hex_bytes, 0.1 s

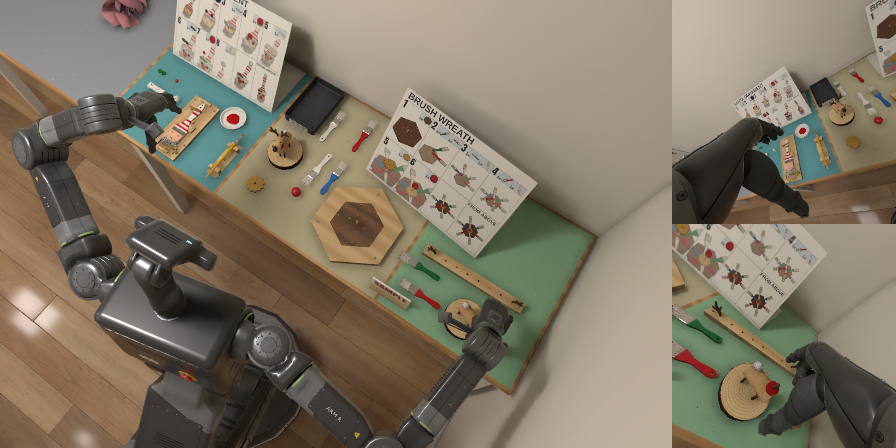R 360 1306 270, 3 100 5, 56 -5 83, 65, tips 18 -7 124, 15 102 125, 6 44 74, -10 40 66, -22 39 60. L -409 1048 667, 0 100 0, -37 0 -93, 96, tips 15 12 123, 21 -106 124, 4 -106 125, -13 -107 122, -28 -104 102. Base. Camera 1419, 0 93 38, 100 0 0

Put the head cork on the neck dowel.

80080080080080080042B800800800800800800800800800800800800800800800800800800800800800000800800800800800800800800800800800800800800800800800800
